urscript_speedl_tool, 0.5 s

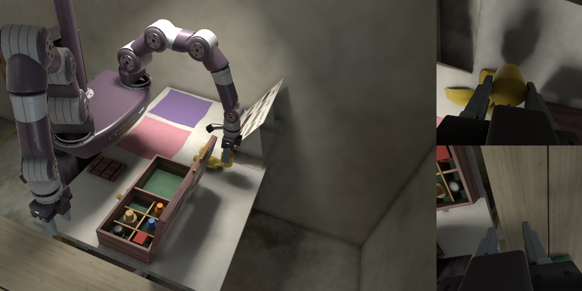R -361 816 551, 0 100 -1, -35 -1 -94, 42. L 142 943 1022, 2 100 0, -28 1 -96, 54. Base. Camera 1060, 7 66 75, 99 -11 0

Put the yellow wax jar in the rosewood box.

speedl(in_tool([0.000, 0.000, 0.000, 0.00, 0.00, 0.00]), a=5) # right
rq_move(141) # right
speedl(in_tool([-0.190, -0.009, -0.053, -0.01, 0.00, 0.17]), a=5) # left
rq_move(128) # left
set_base([0.000, 0.000, 0.000])
